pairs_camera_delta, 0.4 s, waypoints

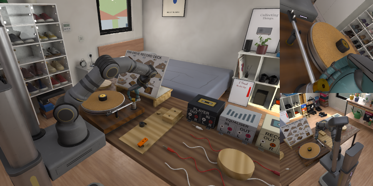R -41 40 1077, 2 90 44, -97 -9 23, 19, tips 12 23 104, 18 54 105, 3 54 105. Base. Camera 1417, -2 -90 -44

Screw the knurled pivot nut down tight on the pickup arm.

position x=-1 y=-1 z=+0 rotation rx=+1.4 ry=+51.9 rz=+25.8 grip=-16 thumb thumb_x=+2 thumb_y=+19 thumb_z=-6 index index_x=-1 index_y=-14 index_z=-5 middle middle_x=+1 middle_y=-6 middle_z=-3 | base forward=+0 left=+0 turn_left=+0.0
